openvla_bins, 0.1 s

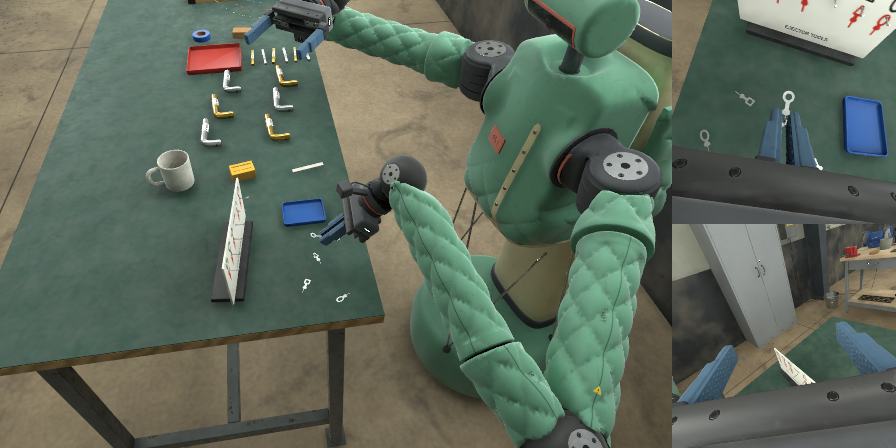R -115 -343 912, -51 72 -48, -86 -37 36, 110. L -20 26 991, -70 53 49, -9 -74 67, 7. Camera 829, 0 -68 -73

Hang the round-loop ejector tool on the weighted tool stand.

128 128 128 128 128 128 255 110 128 126 126 119 140 0
